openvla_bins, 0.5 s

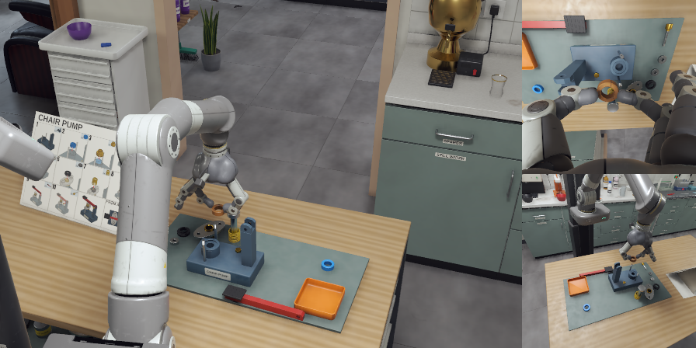R -114 89 1807, 0 82 57, -90 -24 35, 28, tips 0 -28 158, 30 101 173, 0 23 160, -30 107 171. Camera 1285, -1 -83 -55

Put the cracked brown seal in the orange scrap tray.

210 146 90 135 171 166 22 128 128 128 128 127 129 128 128 128 128 128 128
